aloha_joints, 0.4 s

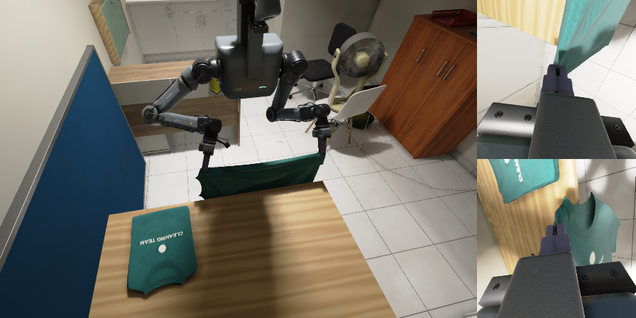R joints 14 59 -51 141 39 -100 118, 405 -295 968, 55 -31 -78, -82 -1 -57, 4. L joints -9 -12 15 142 19 -97 -127, 402 323 968, 57 0 -82, -82 0 -57, 4. Torso joints 433. Base. Camera 1142 -273 1838, -65 13 -75, 18 98 1
[-0.162, -0.204, 0.258, 2.475, 0.330, -1.687, -2.219, 0.05, 0.242, 1.028, -0.890, 2.464, 0.681, -1.746, 2.067, 0.04, 0.433, 0.000, 0.000, 0.000]

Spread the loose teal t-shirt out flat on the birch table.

[-0.156, -0.189, 0.253, 2.486, 0.321, -1.706, -2.197, 0.02, 0.250, 1.028, -0.881, 2.475, 0.684, -1.766, 2.058, 0.00, 0.389, 0.000, 0.000, 0.000]
